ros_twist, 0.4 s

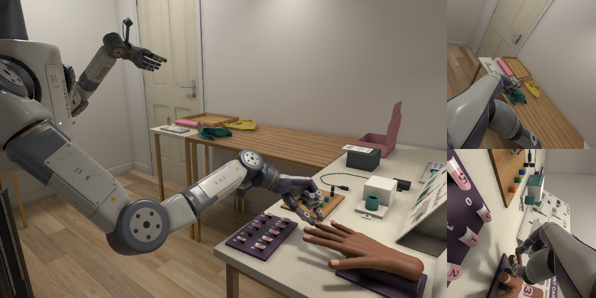R 722 -212 71, 34 -71 -62, 91 42 2, 10, tips 15 29 125, 15 64 125, 6 44 75, -10 40 66, -22 39 59. L 419 543 464, 94 10 -34, 12 -99 6, 96, tips 15 12 123, 21 -106 124, 4 -106 125, -13 -107 122, -28 -104 102. Base. Camera 318 -798 467, 25 92 -29, 96 -27 -2

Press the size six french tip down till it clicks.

right_twist: {linear: {x: -0.027, y: -0.026, z: 0.019}, angular: {x: -0.14, y: 0.32, z: 0.00}}
right_gripper: {position: 0.010}
right_thumb: {thumb_x: 0.000, thumb_y: 0.000, thumb_z: 0.000}
right_index: {index_x: 0.000, index_y: 0.000, index_z: 0.000}
right_middle: {middle_x: 0.000, middle_y: 0.000, middle_z: 0.000}
right_ring: {ring_x: 0.000, ring_y: 0.000, ring_z: 0.000}
right_little: {little_x: 0.000, little_y: 0.000, little_z: 0.000}
left_twist: {linear: {x: 0.000, y: 0.000, z: 0.000}, angular: {x: 0.00, y: 0.00, z: 0.00}}
left_gripper: {position: 0.096}
left_thumb: {thumb_x: 0.000, thumb_y: 0.000, thumb_z: 0.000}
left_index: {index_x: 0.000, index_y: 0.000, index_z: 0.000}
left_middle: {middle_x: 0.000, middle_y: 0.000, middle_z: 0.000}
left_ring: {ring_x: 0.000, ring_y: 0.000, ring_z: 0.000}
left_little: {little_x: 0.000, little_y: 0.000, little_z: 0.000}
cmd_vel: {linear: {x: 0.000, y: 0.000}, angular: {z: 0.000}}
